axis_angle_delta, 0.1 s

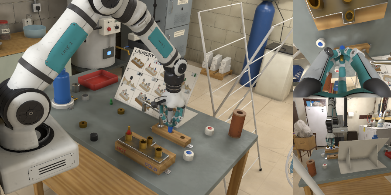R 626 8 978, 6 1 -100, 78 63 5, 6, tips 0 -12 147, 11 -3 147, 7 9 147, -6 9 148, -11 -4 147. Base. Camera -124 -728 1609, 57 69 -45, 79 -61 6

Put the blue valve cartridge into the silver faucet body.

position: -4.0 -2.7 1.4; rotation: -0.13 -0.03 0.99 5.5; gripper: 0.0; thumb: 0.0 1.1 -0.6; index: -1.6 0.5 -1.0; middle: -0.8 -1.1 -0.8; ring: 1.0 -1.6 -1.1; little: 1.7 0.5 -1.0
base: 0.0 0.0 0.0
